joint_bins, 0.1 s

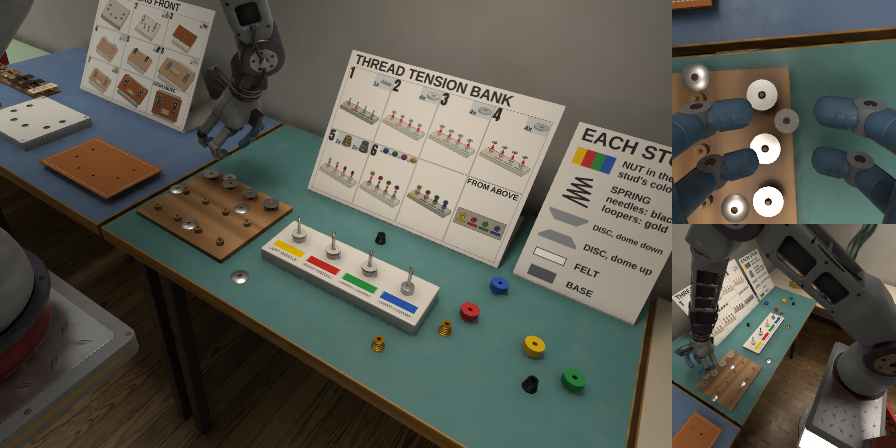R joints -10 51 102 53 31 -33, 728 203 92, 3 43 -90, 100 -6 0, 35, tips 18 -25 131, 18 25 131, -18 26 131, -18 -25 130. Torso joints 573. Base. Camera 120 -429 575, 68 40 -62, 55 -84 6

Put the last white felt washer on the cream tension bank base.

127 134 124 135 130 123 71 128 128 128 128 128 128 128 128 128 128 128 128 128 128 128 128
